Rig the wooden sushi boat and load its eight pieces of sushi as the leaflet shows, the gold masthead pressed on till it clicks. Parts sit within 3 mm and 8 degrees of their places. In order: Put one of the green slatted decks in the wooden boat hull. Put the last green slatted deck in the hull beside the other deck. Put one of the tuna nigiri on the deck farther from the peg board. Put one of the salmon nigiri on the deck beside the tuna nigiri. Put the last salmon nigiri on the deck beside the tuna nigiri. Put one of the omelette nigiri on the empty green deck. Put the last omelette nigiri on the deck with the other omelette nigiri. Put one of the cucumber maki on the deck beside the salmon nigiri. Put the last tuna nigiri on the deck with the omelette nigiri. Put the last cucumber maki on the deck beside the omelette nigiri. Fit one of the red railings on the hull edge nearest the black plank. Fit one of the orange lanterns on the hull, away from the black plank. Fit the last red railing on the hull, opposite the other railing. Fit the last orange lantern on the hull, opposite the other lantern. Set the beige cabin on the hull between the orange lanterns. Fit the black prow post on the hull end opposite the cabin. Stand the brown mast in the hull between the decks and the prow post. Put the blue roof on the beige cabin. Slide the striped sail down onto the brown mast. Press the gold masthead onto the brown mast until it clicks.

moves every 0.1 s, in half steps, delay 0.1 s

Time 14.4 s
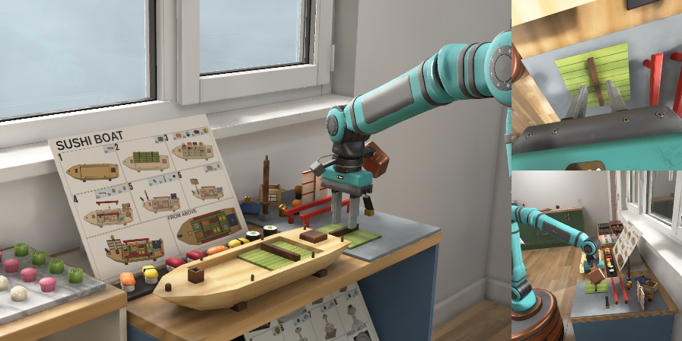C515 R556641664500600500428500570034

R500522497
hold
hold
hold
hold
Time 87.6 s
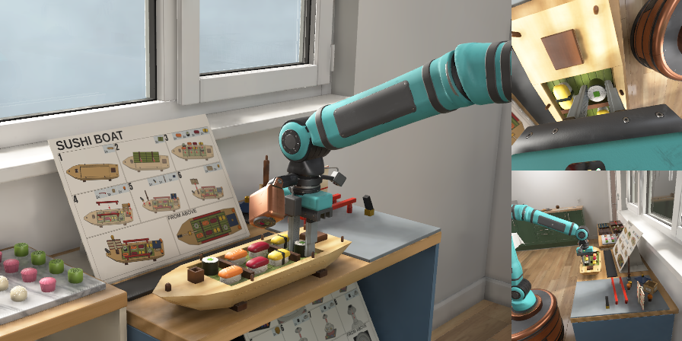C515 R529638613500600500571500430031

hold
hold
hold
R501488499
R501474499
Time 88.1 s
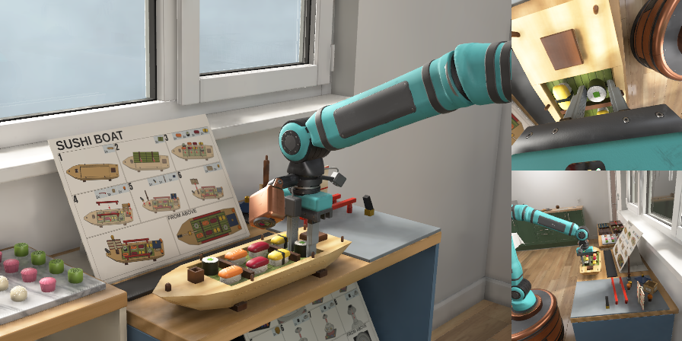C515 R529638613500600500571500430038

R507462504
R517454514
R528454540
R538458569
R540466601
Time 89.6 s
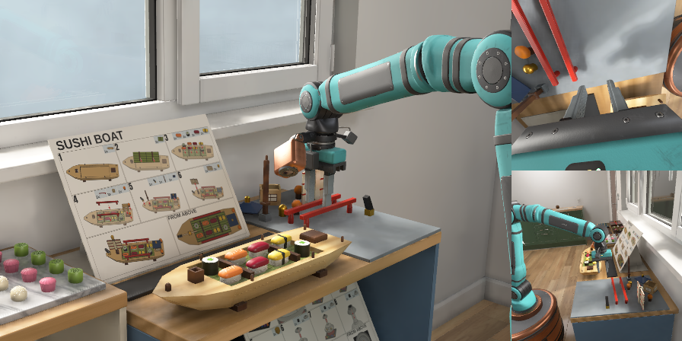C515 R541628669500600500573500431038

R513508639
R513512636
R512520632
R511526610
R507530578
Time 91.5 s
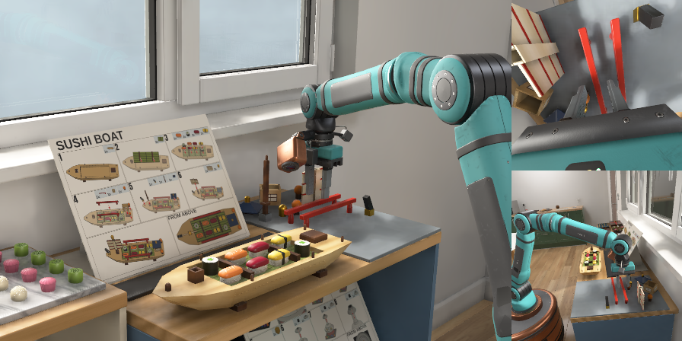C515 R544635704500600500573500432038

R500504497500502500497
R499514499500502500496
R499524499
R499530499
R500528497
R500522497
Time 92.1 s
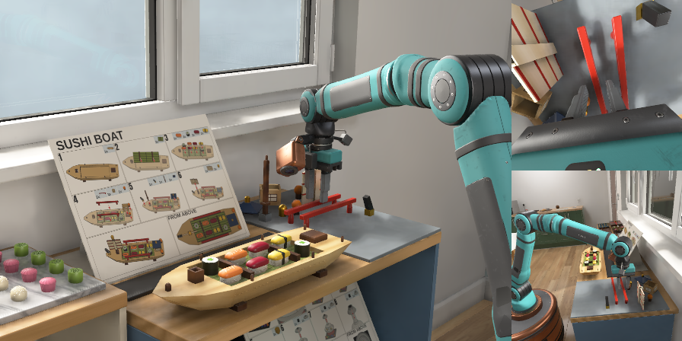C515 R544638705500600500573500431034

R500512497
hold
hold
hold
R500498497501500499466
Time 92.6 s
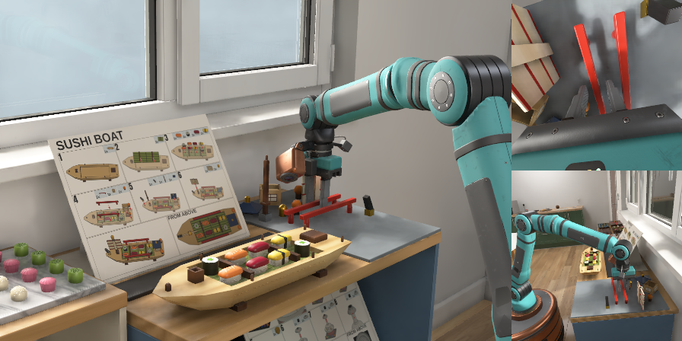C515 R544642705500600500573500431034

hold
hold
hold
R499494499
R499484499
R500468497
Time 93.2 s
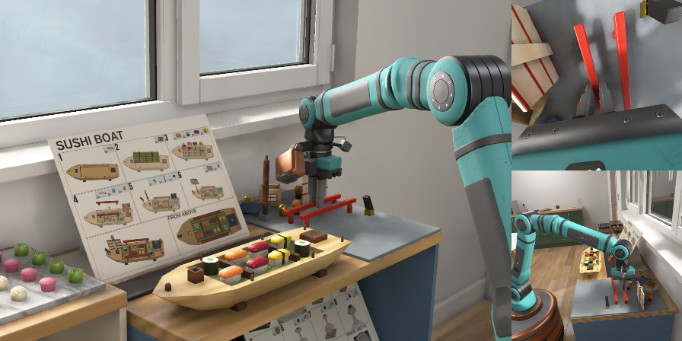C515 R544642704500600500573500431011

R500448497
R497432491
R486424472
R472422446
R457432416
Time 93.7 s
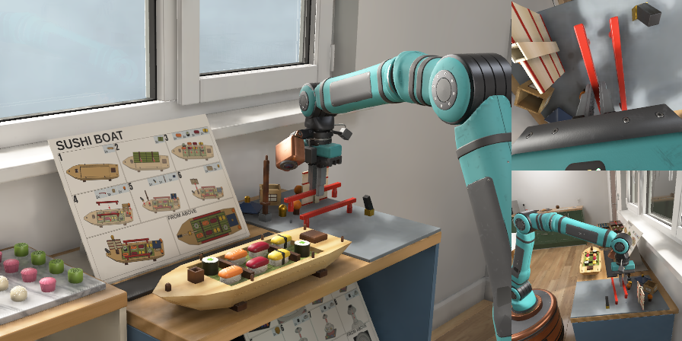C515 R543633703500600500573500431011

R444448392
R436466378
R433478372
R433486370499502501500
R433490370
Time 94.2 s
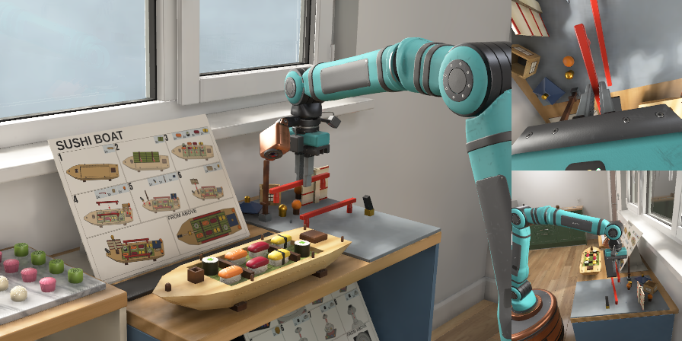C515 R533623684501600501572500431011

R433492370
R431492371
R431494371
R433494370
R433494370
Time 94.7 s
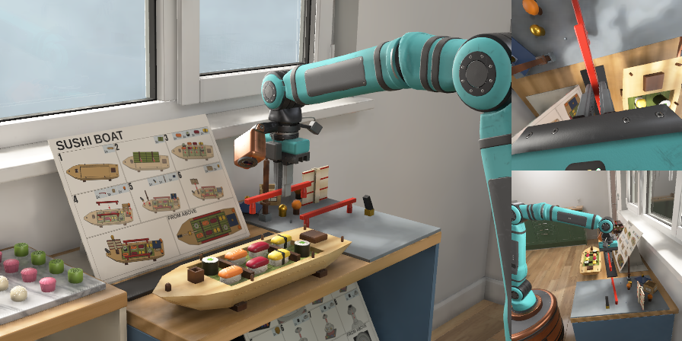C515 R519622658501600500572500430011

R433494370
R433494370
R434494371
R436496372499502501500
R438502381
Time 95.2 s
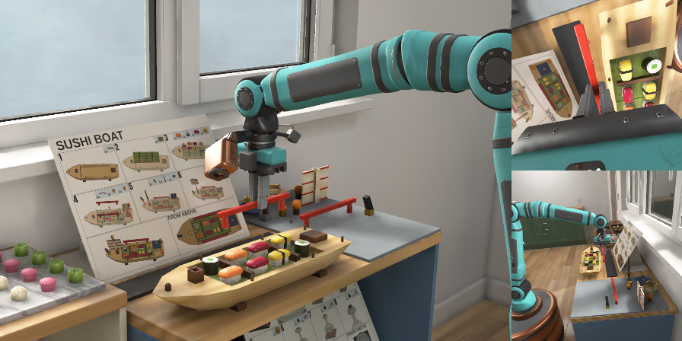C515 R506621632501600500572500430011

R451512405
R466518435
R482514465
R493508484
hold
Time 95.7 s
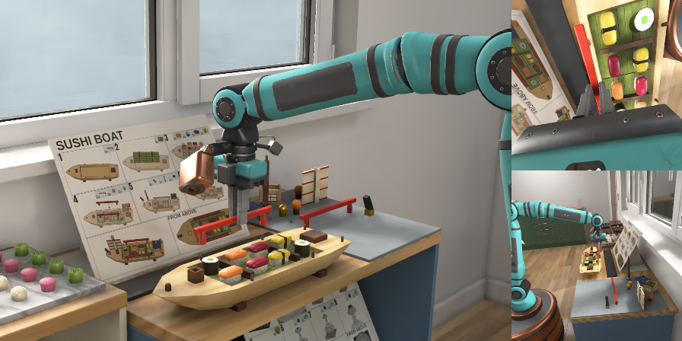C515 R496624615500600500571500430011

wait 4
R503498500
R504498501
hold
hold
hold
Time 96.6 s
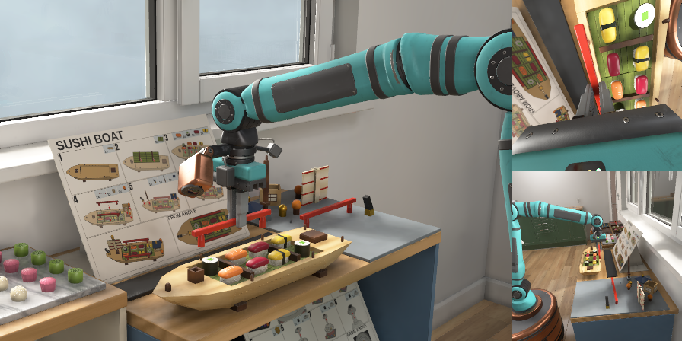C515 R496624614500600500571500430011

hold
R501502499
R503508497
R503516497
R503522500
R503524500
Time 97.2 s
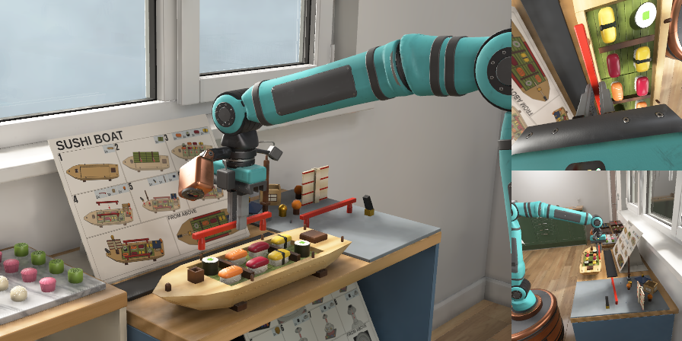C515 R496626614500600500571500430011

R503526500
R501522499
R501518499
R501510499500498500500
hold
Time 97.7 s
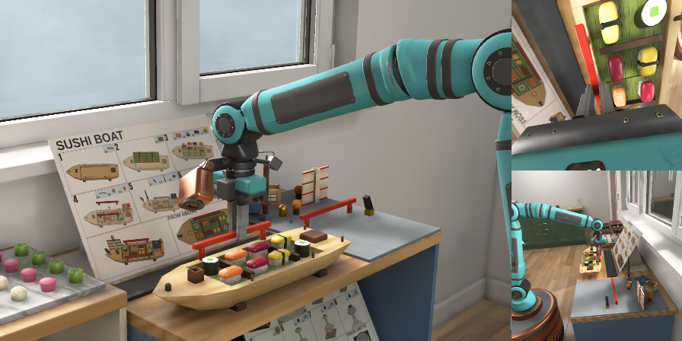C515 R496631614500600500571500430011

hold
hold
R501500499500500500521
hold
hold
R503496500
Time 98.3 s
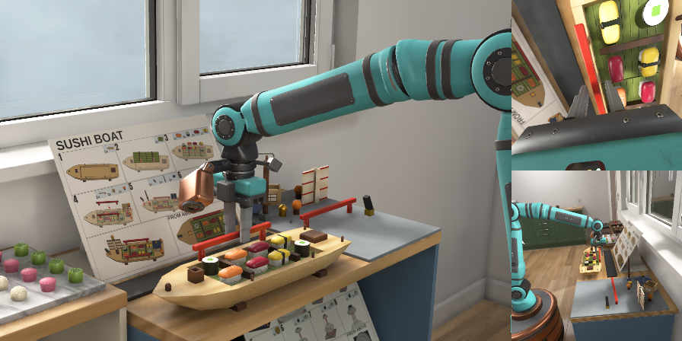C515 R496632614500600500571500430032

R503494500
R503480500
R506466506
R522456528501502501500
R542454557500508500500
R559462591499516501500
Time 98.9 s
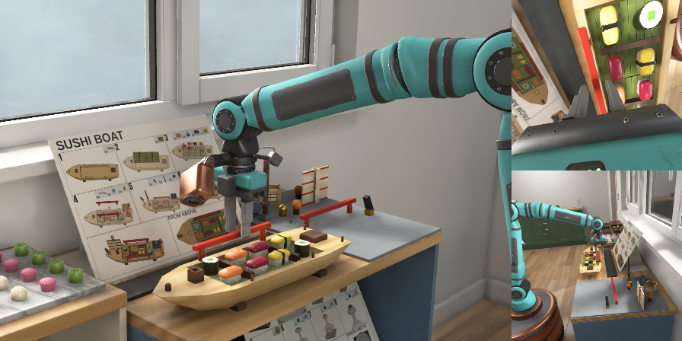C515 R497628615500600500571500430032

R563472615500524503500
R563484632499530504500
R561490639500532506500
R559494642501534504500
R556496645503532506500
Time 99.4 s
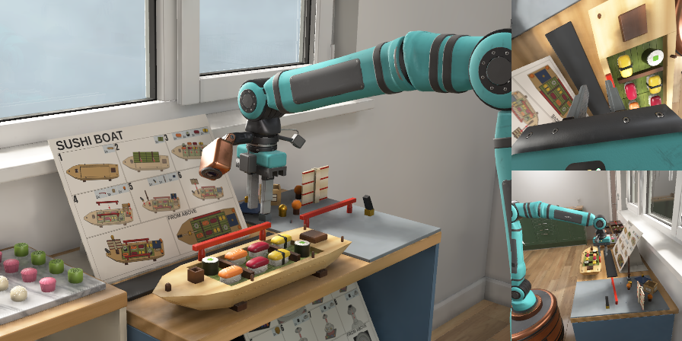C515 R508623637498600499560501420032

R552496646506530506500
R544498650507526507500
R539500650510522507500
R533502653510518507500
R530508653511514506500
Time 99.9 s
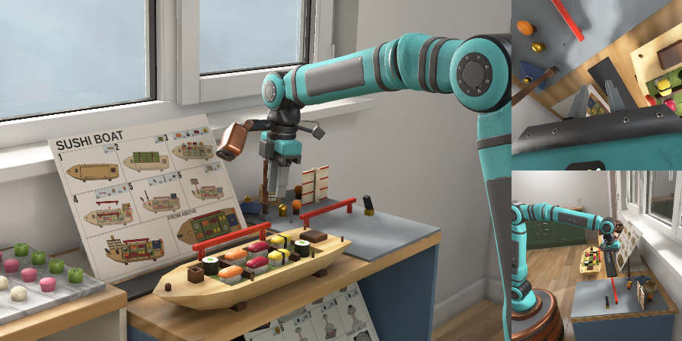C515 R518622667493600502542505409032

R526514654511512506500
R520524651514510506500
R516534650514510506500
R513546647514506506500
R513552644511500506500
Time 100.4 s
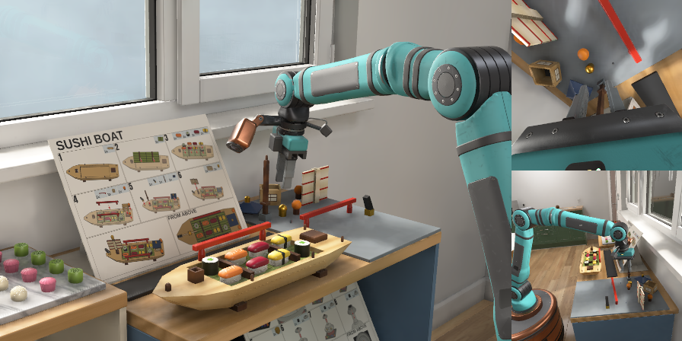C515 R522626697489599510534513407032

R520548643506486500500
R533534639499474493500
R549514629490458484500
R562496613482450479500
R558496584482454479500
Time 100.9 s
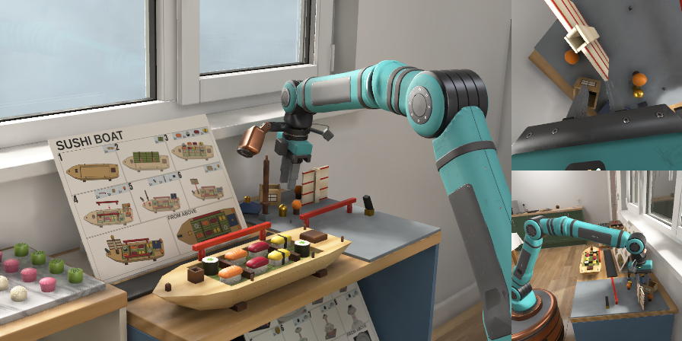C515 R527634726490599510543514411032

R545506554486466480500
R524508524
R511504509496490493500
hold
hold
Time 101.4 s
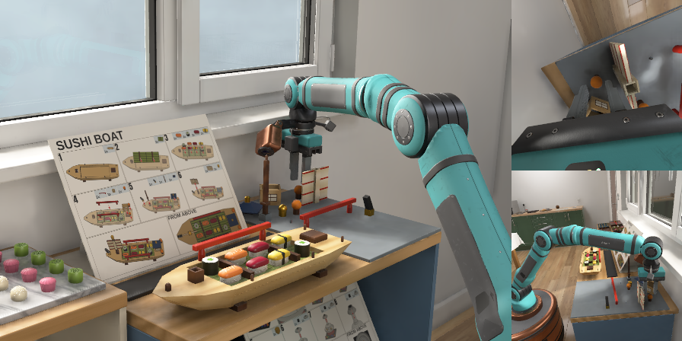C515 R535635738499600500563501422032

hold
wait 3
R497498497
R496498496
hold
R499496496
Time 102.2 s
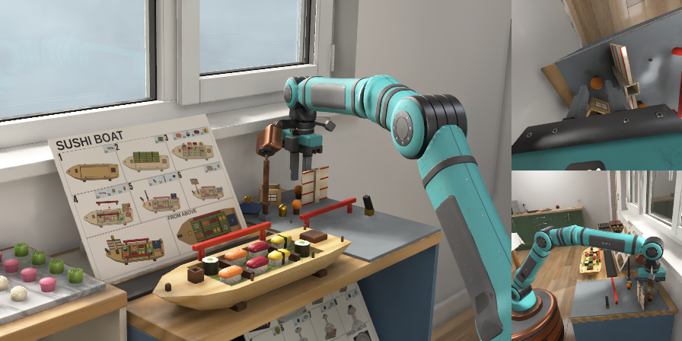C515 R535635738500600500564500423032

hold
hold
R497506497
R497516497
R496528496
R497536497
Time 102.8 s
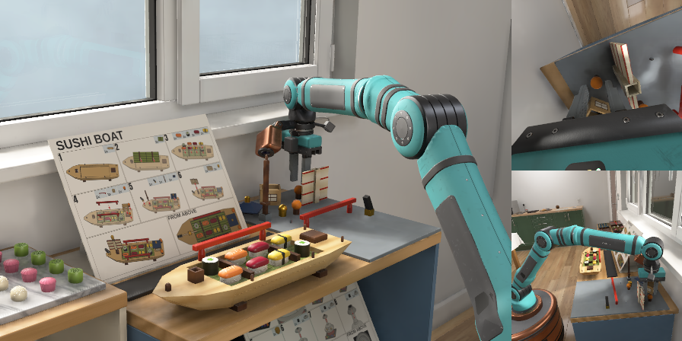C515 R535637738500600500564500423032

R499532496
R500526497
R500514497
hold
hold
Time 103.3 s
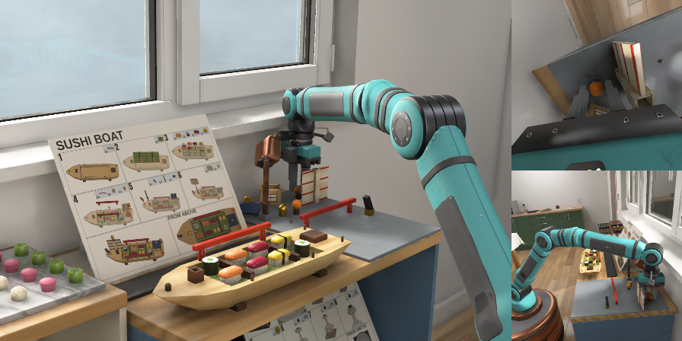C515 R534643737500600500564500423032

hold
R500498497500500500495
hold
R500498497500500500495
hold
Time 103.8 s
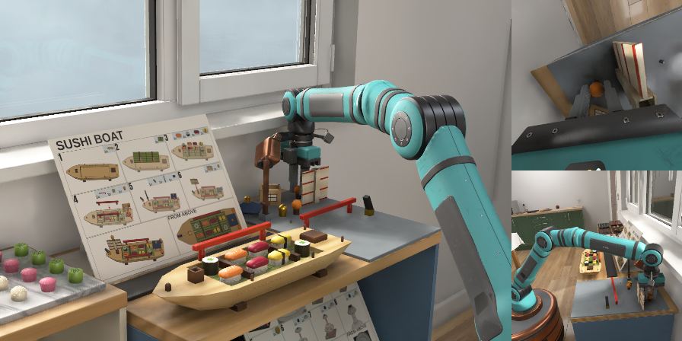C515 R534643737500600499564500423023

R500496497501500499495
hold
R500494497500502500495
R494484494501504501500
R487468484501508501500
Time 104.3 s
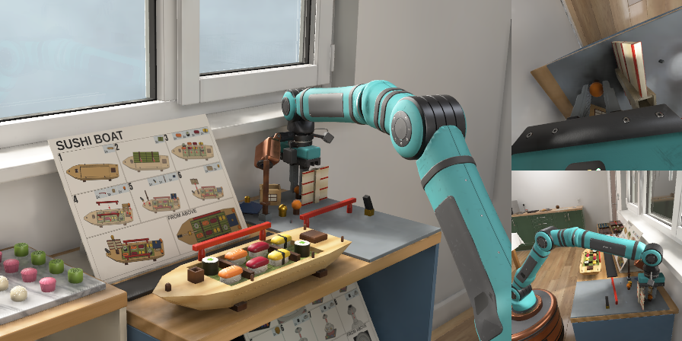C515 R534643737500600500563500423023

R473448459503522500500
R461434429501536499500
R458428401501538499500
R461430381500530500500
R471436368500518500500
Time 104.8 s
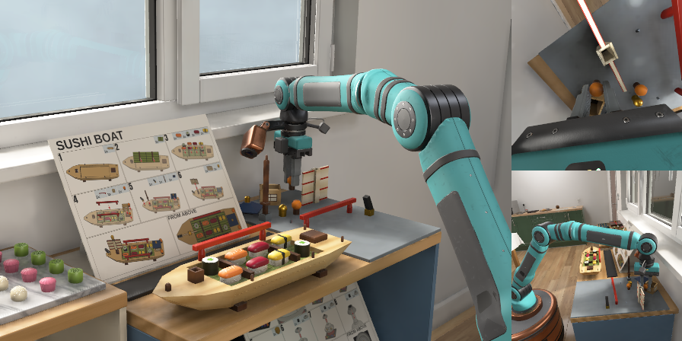C515 R529633726501600501548500412023

R480444360
R491450357
R502456354
R515462353
R523466353
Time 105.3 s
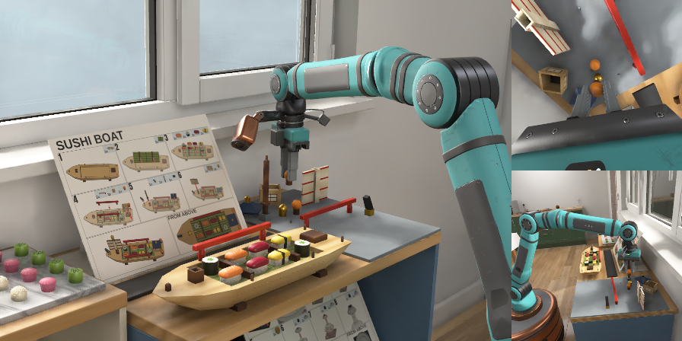C515 R526623699501600501543501410023

R532472353499498501500
R536476355
R540484353497496500500
R542490355497494500500
R545498355
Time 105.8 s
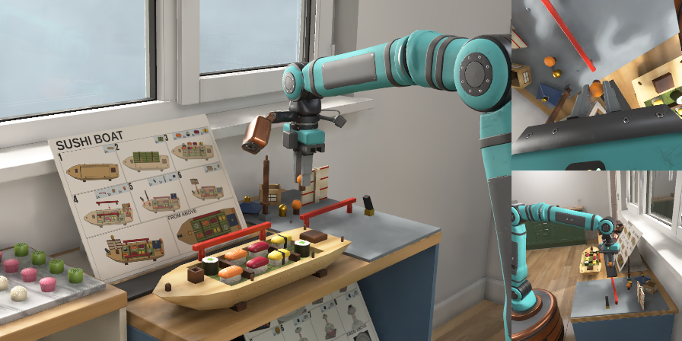C515 R533619670500600501545501411023

R547504357499494501500
R552510359500494500500
R556514360500494500500
R559520366500494500500
R557526376499494501500
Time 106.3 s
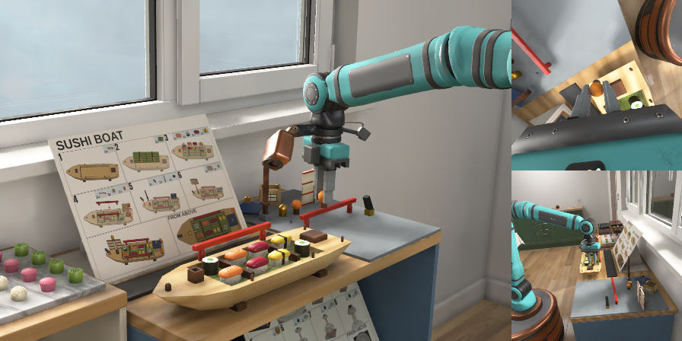C515 R543620642500600501549501413023

R546534404
R531536435
R516526465499498499500
hold
hold
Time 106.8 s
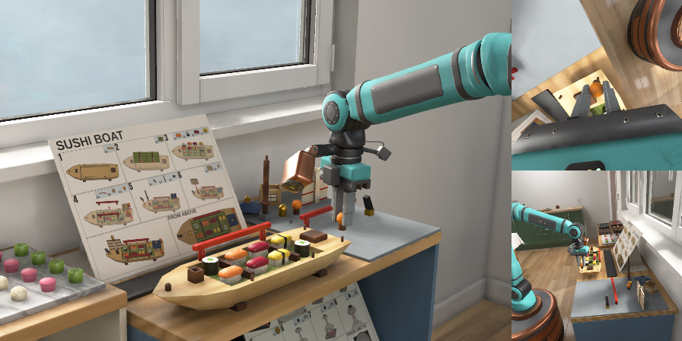C515 R550627627500600500551500414023

R503498497
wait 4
R503498500
hold
hold
hold
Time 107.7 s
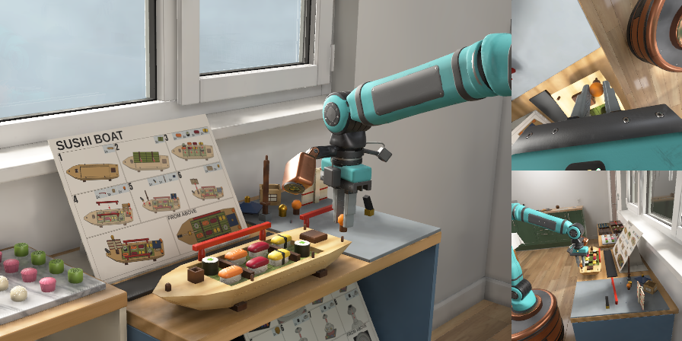C515 R551627627500600500551500414023

hold
R499504499
R499510499
R499520499
R501526499
R501526499
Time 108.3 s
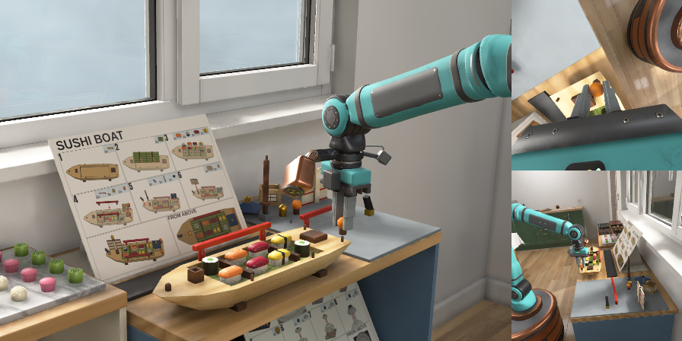C515 R550629627500600500551500414023

R501522499
hold
R500506497
hold
hold
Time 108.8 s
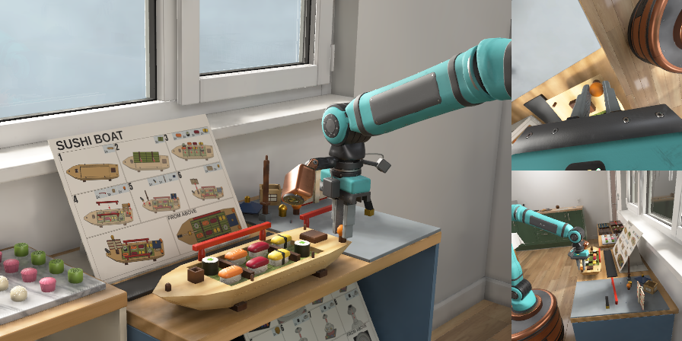C515 R550633627500600500551500414023

R501498499500500500511
hold
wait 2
R501496499
R501484499
R500466500
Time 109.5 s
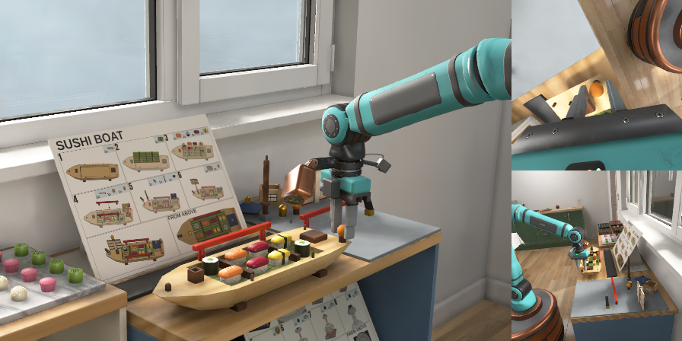C515 R550633627500600500551500414034

R501446510
R501434527500498500500
R503440557500496500500
R504458586500492500500
R504482612500488500500
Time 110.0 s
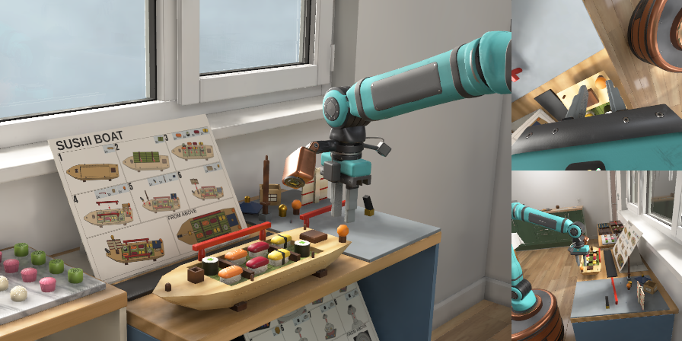C515 R551624630500600500552500414034

R506500629500484500500
R506512634500484500500
R508520639500482500500
R508524639501482499500
R508528639503482500500
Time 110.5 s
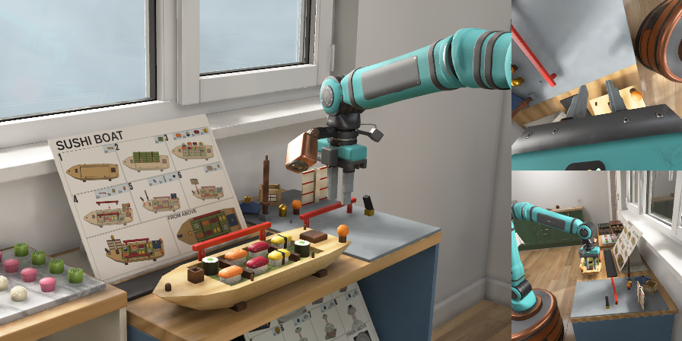C515 R551623655500600499560499420034

R506528637503484500500
R506528637503484500500
R506532634501486499500
R505534624500486500500
R504536595
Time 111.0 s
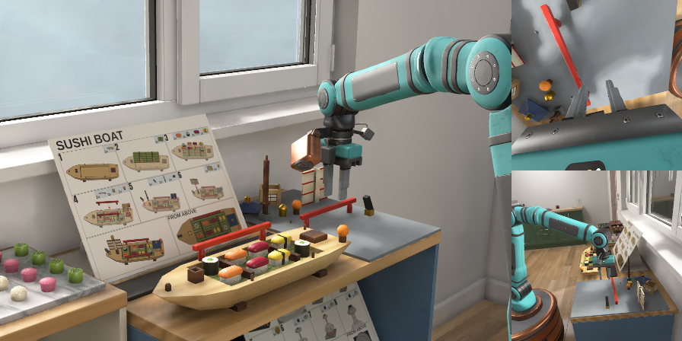C515 R552629683500600500569500428034

R503534562
R501522533503498500500
hold
hold
hold
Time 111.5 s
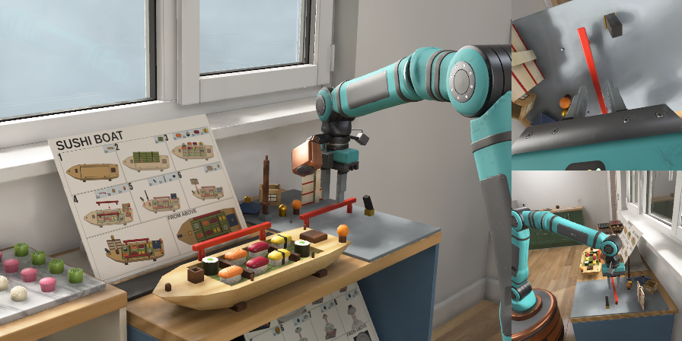C515 R552635696500600500572500430034

hold
R500506497
R500512497500498500500
R500522497
R500528497
R500526497
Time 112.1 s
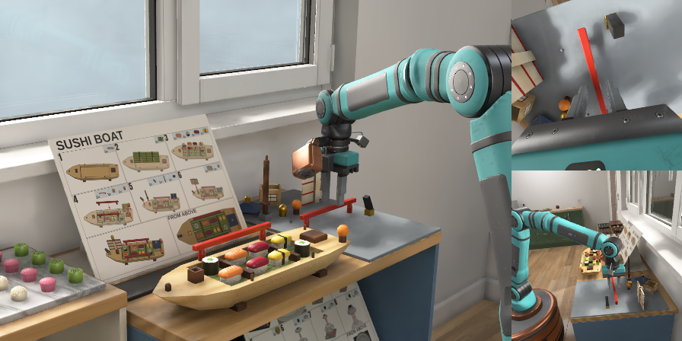C515 R553638697500600500572500431034

R500522497
hold
hold
hold
hold
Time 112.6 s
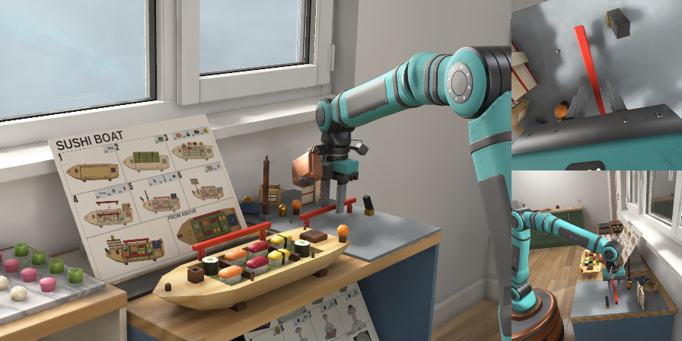C515 R553642696500600500572500431034

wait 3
R497498497
hold
hold
R500496497
hold
hold
R500496497500500500466
hold
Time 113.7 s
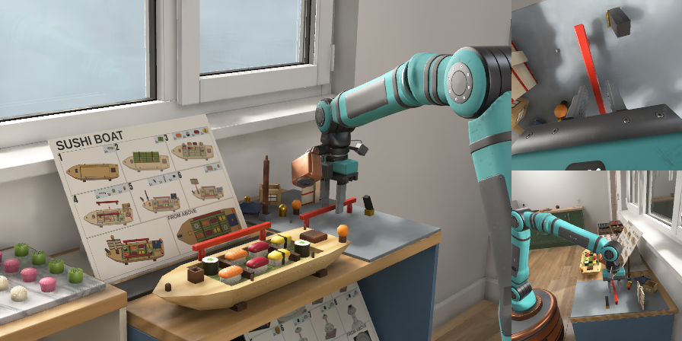C515 R552642696500600500572500431034

hold
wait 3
R500490497
R500478497
R500458497
R500438497
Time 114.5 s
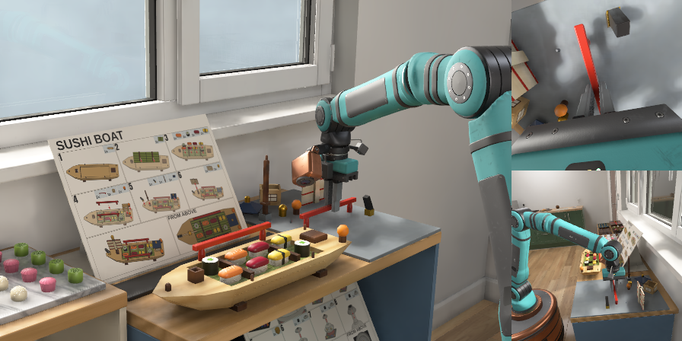C515 R552641696500600500572500431011

R496422484
R489412463
R479416433
R471428405
R464444384
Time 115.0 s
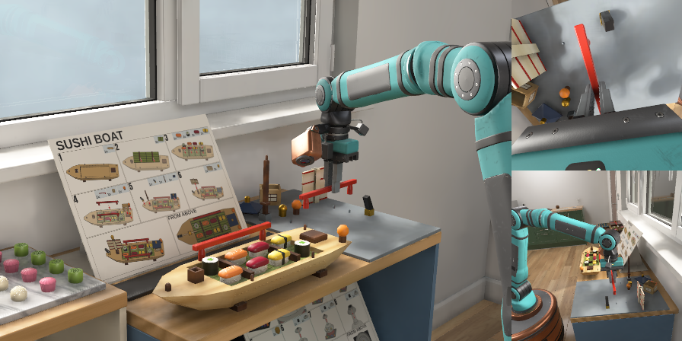C515 R551627692500600500572500431011

R461462370
R458474364
R458484361
R457490360
R457496360
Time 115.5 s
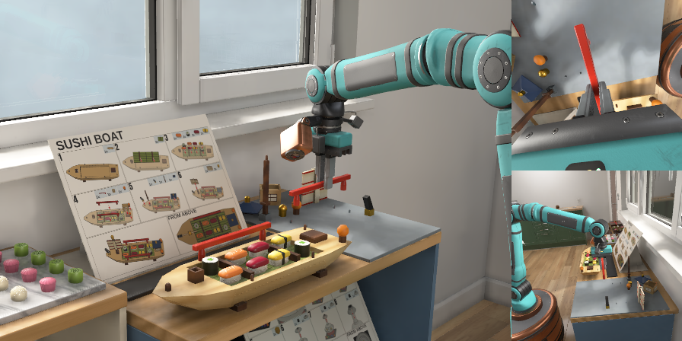C515 R544620667500600500572500431011

R460498360500502500500
R460500360
R460500360
R458500361
R458500361
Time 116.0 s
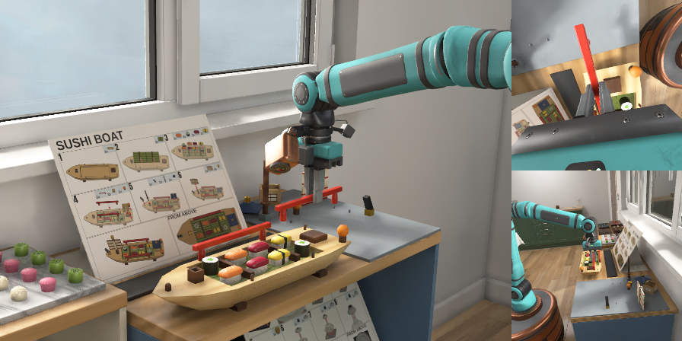C515 R535620640501600501572500430011

R458500361
R458500361
R458500361
R460502363
R461506367
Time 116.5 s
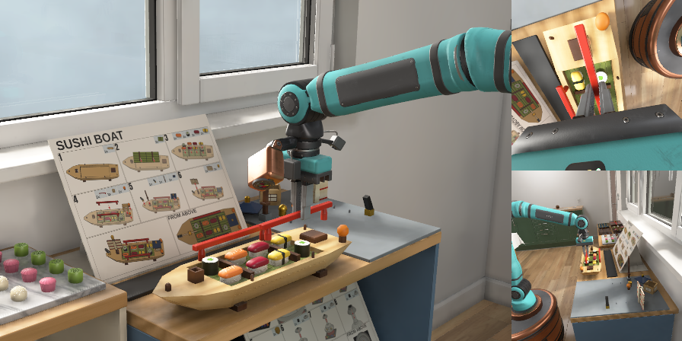C515 R527620612501600501572500430011

R467512384
R475520415
R485520448
R493514473
R499506490499502501500
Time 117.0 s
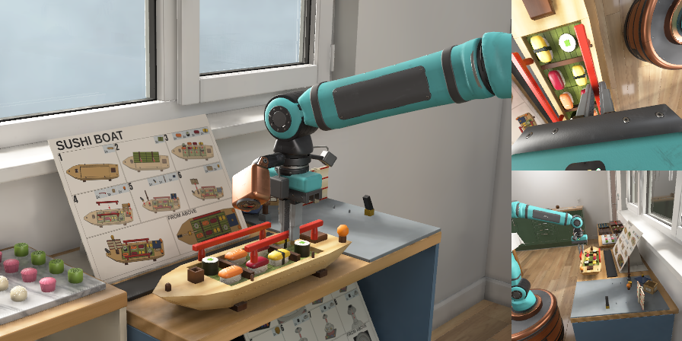C515 R521623591501600501572500430011

hold
R501498499
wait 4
R503498500
hold
hold
R503504500
